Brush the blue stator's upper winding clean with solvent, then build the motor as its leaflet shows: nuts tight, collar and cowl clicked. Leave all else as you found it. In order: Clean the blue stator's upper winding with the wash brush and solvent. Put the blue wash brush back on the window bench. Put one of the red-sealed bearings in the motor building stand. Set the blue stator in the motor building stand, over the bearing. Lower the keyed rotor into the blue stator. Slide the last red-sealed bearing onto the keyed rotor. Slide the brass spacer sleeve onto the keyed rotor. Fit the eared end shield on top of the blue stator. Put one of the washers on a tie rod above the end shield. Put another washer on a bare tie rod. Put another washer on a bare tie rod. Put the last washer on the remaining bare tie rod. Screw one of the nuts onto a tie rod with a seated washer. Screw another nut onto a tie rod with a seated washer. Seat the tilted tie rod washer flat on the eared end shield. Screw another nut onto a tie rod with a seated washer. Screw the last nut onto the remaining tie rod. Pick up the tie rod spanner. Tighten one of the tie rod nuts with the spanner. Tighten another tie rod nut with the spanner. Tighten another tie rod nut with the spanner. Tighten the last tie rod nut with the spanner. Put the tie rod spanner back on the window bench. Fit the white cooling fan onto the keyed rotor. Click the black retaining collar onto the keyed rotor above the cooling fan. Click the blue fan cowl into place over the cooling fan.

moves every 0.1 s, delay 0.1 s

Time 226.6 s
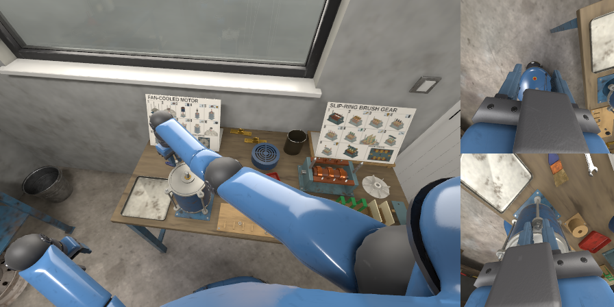C553 R443675369500600500556500583021e496606310 L375684278486599510559500581058e444653228 E487553

R500499500500443500500
R501499500500443501500
R501500499500443500500
R500500500501443500500
R500499500501442501500
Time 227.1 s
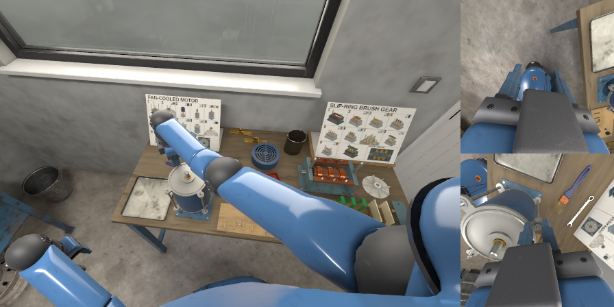C553 R443675369500600499453501588021e496606311 L375684278486599510559500581058e444653228 E487553

R500500500501443501500
R500500500501447500479
R500500500500467500500
hold
R500499500500498500500
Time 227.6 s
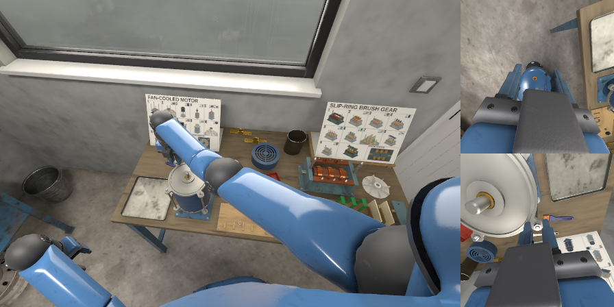C553 R443675369500600500401500514021e496606310 L375684278486599510559500581058e444653228 E487553

hold
hold
hold
hold
R500499500500523500500
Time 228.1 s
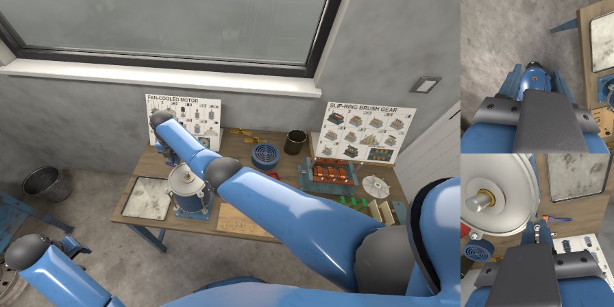C553 R443675369500600500401500512012e496606310 L375684278486599510559500581058e444653228 E487553

R500499500500546500500
R500499500500553500500
R500499500500554500500
R501499500499554500500
R501499499499554500500
